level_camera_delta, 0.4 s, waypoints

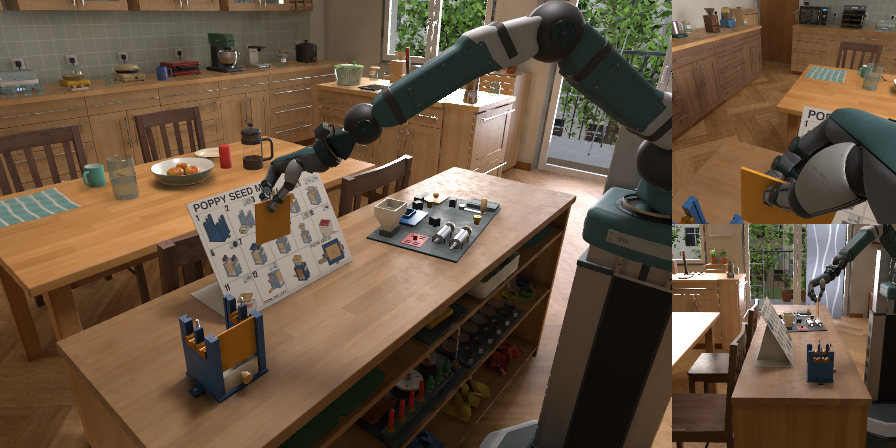R -126 348 852, -42 78 -46, -74 0 67, 0, tips 15 42 125, 23 55 125, 6 55 125. Base. Camera 1474, 0 42 91, 100 -1 0

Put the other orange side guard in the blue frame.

R499500499t502514494i499493497m499492496 B565500497
